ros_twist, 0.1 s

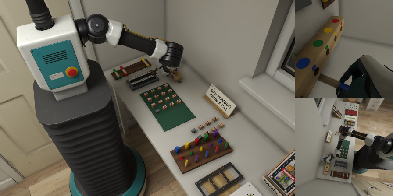R 224 -655 862, -1 -84 -55, 100 -2 1, 4, tips 16 32 124, 16 58 125, 7 44 63, -10 41 58, -21 39 53. Base. Camera -881 -93 1850, 65 -20 -74, -36 -93 -7

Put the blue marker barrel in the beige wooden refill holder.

twist: {linear: {x: -0.004, y: 0.086, z: 0.025}, angular: {x: 0.00, y: -0.10, z: -0.32}}
gripper: {position: 0.000}
thumb: {thumb_x: 0.000, thumb_y: 0.000, thumb_z: 0.000}
index: {index_x: 0.000, index_y: 0.000, index_z: 0.000}
middle: {middle_x: 0.000, middle_y: 0.000, middle_z: 0.000}
ring: {ring_x: 0.000, ring_y: 0.000, ring_z: 0.000}
little: {little_x: 0.000, little_y: 0.000, little_z: 0.000}
cmd_vel: {linear: {x: 0.000, y: 0.000}, angular: {z: 0.00}}
